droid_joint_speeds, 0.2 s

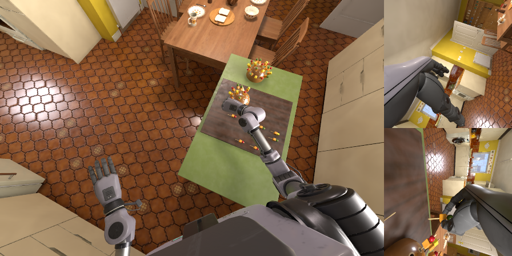R joints -9 25 107 42 -38 -82, 510 -369 120, 70 -33 -64, 43 90 1, 3, tips 15 34 124, 21 58 125, 5 45 62, -12 43 56, -28 40 51. L joints -49 23 130 -83 -24 71, 331 315 261, 68 42 -61, -73 29 -62, 96, tips 15 12 123, 26 -105 124, 5 -106 125, -16 -106 122, -40 -102 103. Torso joints 636. Base. Camera 209 -18 840, 29 -11 -95, -35 -94 0

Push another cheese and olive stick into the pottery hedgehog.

[-0.01, 0.20, -0.08, 0.43, -0.10, -0.90, 1.00, 0.000, 0.000, 0.000, 0.000, 0.000, 0.000, 0.000, 0.000, 0.000, 0.000, 0.000, 0.000, 0.000, 0.000, 0.000, 0.00, 0.00, 0.00, 0.00, 0.00, -0.01, 0.00, 0.000, 0.000, 0.000, 0.000, 0.000, 0.000, 0.000, 0.000, 0.000, 0.000, 0.000, 0.000, 0.000, 0.000, 0.000, 0.000, 0.000, 0.000, 0.00]
